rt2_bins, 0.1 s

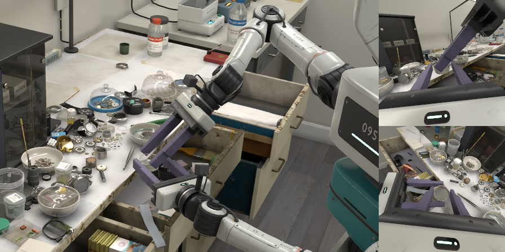R 492 -335 82, 71 2 -70, 3 -100 0, 51. L 494 -330 68, 17 -99 0, -99 -17 0, 61. Camera 967 892 850, -37 -81 -46, -92 38 8

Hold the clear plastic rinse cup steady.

0 128 128 128 128 128 128 158 128 128 128 128 128 128 132
